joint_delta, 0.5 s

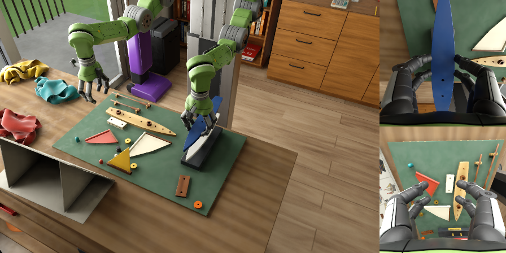R joints 5 -2 62 46 130 135 -56, 542 -236 181, 0 0 -100, -100 -1 0, 54, tips 18 -35 147, 18 35 146, -18 35 147, -18 -35 146. L joints 1 -12 68 49 49 -132 138, 510 204 164, 0 -1 -100, 1 -100 1, 40, tips 18 28 146, 18 -28 146, -18 -30 146, -18 31 146. Torso joints 818. Base. Camera 1243 534 935, -65 -32 -69, -45 89 1

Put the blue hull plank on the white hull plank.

R500499500500500500500501t500500500i500499500m500500500r500500501 L502518491485501499493485t500478492i500531488m500535487r500464487 B500500500
